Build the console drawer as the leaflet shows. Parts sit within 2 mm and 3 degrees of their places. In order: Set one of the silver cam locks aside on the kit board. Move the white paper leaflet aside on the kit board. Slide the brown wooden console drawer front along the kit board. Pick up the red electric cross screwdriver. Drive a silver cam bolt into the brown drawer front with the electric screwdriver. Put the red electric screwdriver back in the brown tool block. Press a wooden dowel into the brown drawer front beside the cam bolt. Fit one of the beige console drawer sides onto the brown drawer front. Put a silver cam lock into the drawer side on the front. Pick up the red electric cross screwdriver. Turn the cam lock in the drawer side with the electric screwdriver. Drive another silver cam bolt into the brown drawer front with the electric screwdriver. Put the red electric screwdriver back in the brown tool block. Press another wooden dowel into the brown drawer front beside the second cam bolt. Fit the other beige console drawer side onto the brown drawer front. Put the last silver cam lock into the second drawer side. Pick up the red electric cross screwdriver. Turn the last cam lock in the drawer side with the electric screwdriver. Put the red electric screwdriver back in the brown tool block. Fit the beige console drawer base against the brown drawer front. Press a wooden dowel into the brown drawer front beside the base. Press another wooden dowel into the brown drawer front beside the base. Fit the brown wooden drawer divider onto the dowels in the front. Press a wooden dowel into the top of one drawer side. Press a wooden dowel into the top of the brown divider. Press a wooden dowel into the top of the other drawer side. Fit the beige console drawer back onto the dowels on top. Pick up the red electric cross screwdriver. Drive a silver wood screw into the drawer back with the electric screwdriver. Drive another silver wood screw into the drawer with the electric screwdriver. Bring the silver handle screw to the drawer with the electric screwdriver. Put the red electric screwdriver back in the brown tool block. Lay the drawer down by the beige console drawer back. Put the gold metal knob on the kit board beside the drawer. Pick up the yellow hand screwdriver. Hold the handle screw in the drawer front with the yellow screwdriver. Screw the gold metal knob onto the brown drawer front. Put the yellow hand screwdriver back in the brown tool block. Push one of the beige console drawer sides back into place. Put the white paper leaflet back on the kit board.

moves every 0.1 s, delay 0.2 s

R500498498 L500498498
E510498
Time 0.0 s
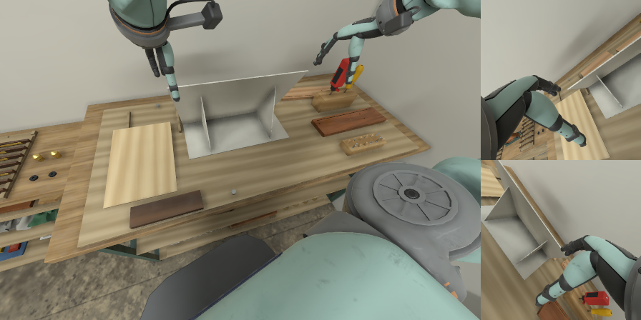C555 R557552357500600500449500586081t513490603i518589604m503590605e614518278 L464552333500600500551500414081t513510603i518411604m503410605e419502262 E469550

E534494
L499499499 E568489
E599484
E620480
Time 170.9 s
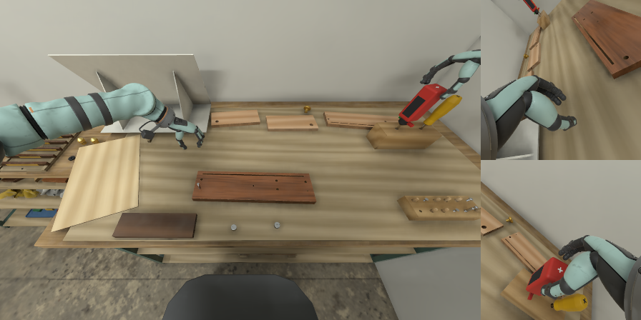C552 R634561365488599504499496600061t512503604i518577605m503577606e618544275 L455609353498600495405496469034t513484605i518438605m504437605e392548292 E500542

R488528460501487502500t500511500i500488500m500493500
R492533454500488501500t500509500i500488500m500501500
R494526454500490501500t500503500i500494500m500499500
R494517463500493500500t501510498i500493498m500492499
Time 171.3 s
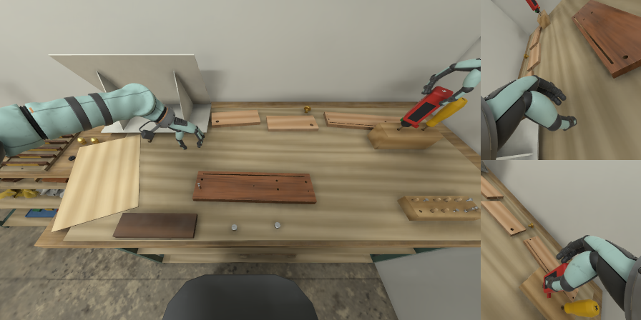C552 R628566353486599502479495598035t513517604i517564606m504565606e626548262 L456609353498600495405497469034t513484605i518438605m504437605e392548292 E500542

R494510473500496499500t500499500i500497500m500498500e504482473
R495508478500497499500t500502500m500495500e501478479
R496507479500497500500t499501501m500495500
R496508478500496500500i500499500m500495500e499486482
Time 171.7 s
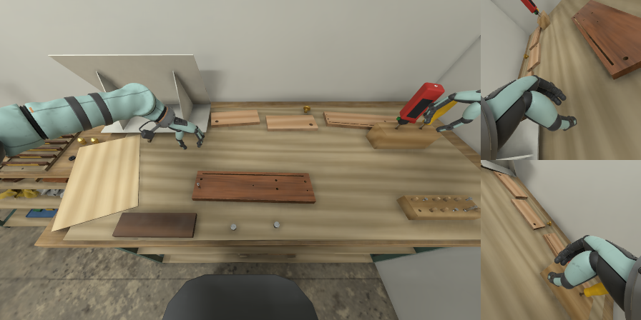C552 R625575337487599502469494595022t513524604i517554605m503562605e631539242 L455609353498600495405497469034t513484605i518438605m504437605e392548292 E500542

R493511473500495499500m500495500e504511479
R493512466500495497500t501506498i500495498m500498499e508532473
R494513462501495496500t503521492i500485495m500493498e506533467
R491518459500494496500t500503500i500498500m500499500e503532467
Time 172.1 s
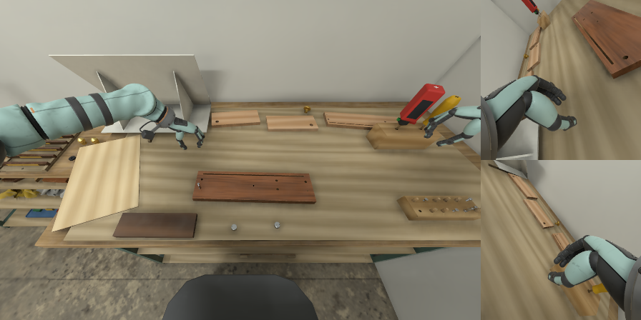C552 R624579329488599501463494593018t512525604i517554605m504557605e632539235 L455609353498600495405497469034t513484605i518438605m504437605e392548292 E500542

R488524457499493495500t501509497i500495498m500496499e500530466 Le502499501
R487527459499493494500t499489503i500508502m500501501
R489529466499494495500
R492526480499496497500
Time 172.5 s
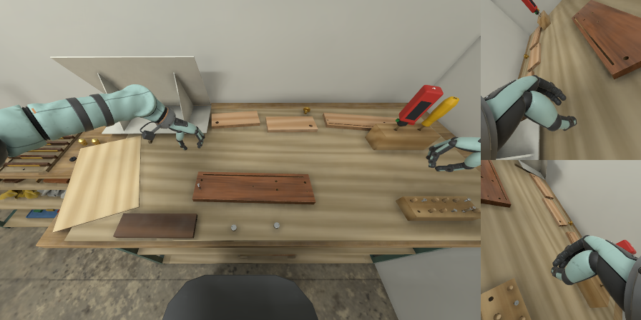C552 R620590310496600501454497589001t514536602i518546603m504553604e632557216 L455610353498600496405497469034t513484605i518438605m504437605e392548293 E500542

R496522492
R498512497499499500500
hold
hold
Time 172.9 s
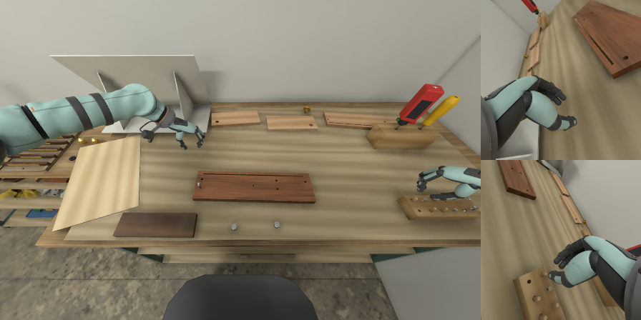C552 R618600303500600501450499587015t513526604i518553605m504554605e631562211 L455609353498600496405497469034t513484605i518438605m504437605e392548293 E500542

R499499499
R499506499
R500513499
R500515499
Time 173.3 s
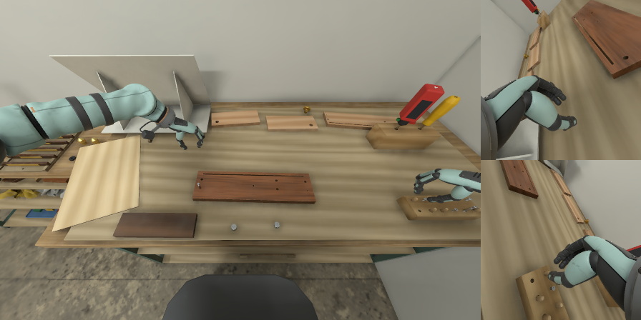C552 R618602302500600500450500586016t513525604i518553605m504554605e631563211 L455609353498600496405497469034t513484605i518438605m504437605e392548292 E500542

R499513499
R499506499
hold
hold
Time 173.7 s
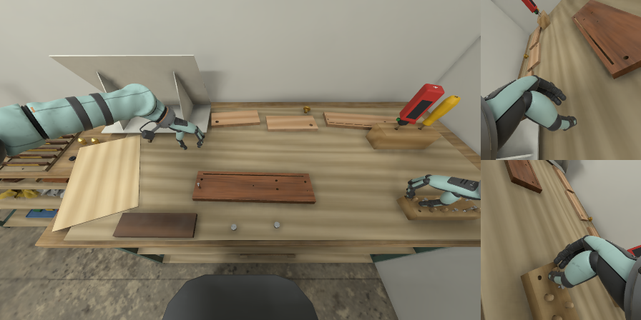C552 R618608302500600500450500586016t513525604i518553605m504554605e630566210 L455609353498600495405496469034t513484605i518438605m504437605e392548292 E500542

Rt500502500i500498500m500498500
R499499499t500504500i500496500m500496500
Ri500496500m500495500
Rt500504500i500496500m500495500
Rt500503500i500496500m500495500
Rt500503500i500495500m500495500
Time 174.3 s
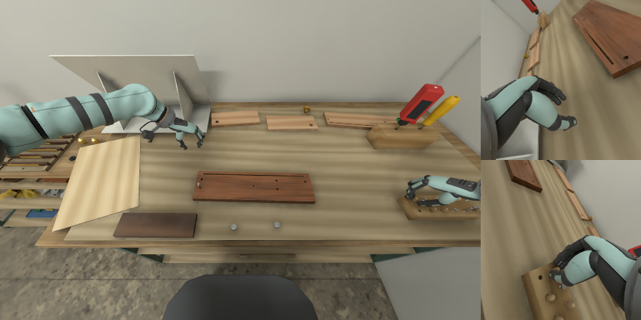C552 R618608302500600500450500586009t513529604i518550605m504550605e630566211 L455609353498600495405497469034t513484605i518438605m504437605e392548292 E500542

Rt500503500i500495500m500495500
Rt499500500i500495500m500500499
Rt500502499i500499499m500499499
Rt500504499i500499499
